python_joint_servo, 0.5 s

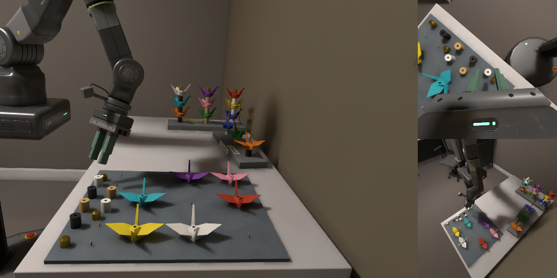R joints 25 54 102 -39 39 -38, 390 -307 88, -29 -31 -91, -73 69 0, 32. Torso joints 529. Base. Camera 598 -1026 381, 9 95 -31, 99 -7 7
arm.servo_j([0.434, 0.939, 1.782, -0.686, 0.684, -0.655])
arm.gripper.move(0.032)
torso.move(0.529)
base.move(0.000, 0.000, 0.000)

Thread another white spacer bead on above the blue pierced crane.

arm.servo_j([0.444, 1.042, 1.776, -0.776, 0.610, -0.553])
